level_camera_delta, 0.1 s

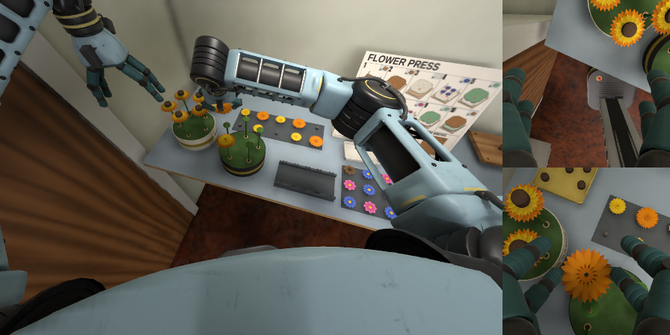R -90 352 449, -6 81 58, 99 0 11, 66, tips 19 -41 131, 19 41 131, -19 33 132, -19 -33 132. L -299 270 370, 0 100 0, 99 0 14, 112, tips 19 66 131, 19 -66 131, -19 -66 131, -19 66 131. Base. Camera 550, 0 86 51, 100 0 0

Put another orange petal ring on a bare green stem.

R501500496500500500501t500500500i500501500m500491499r500509499 L500500500 B500500500
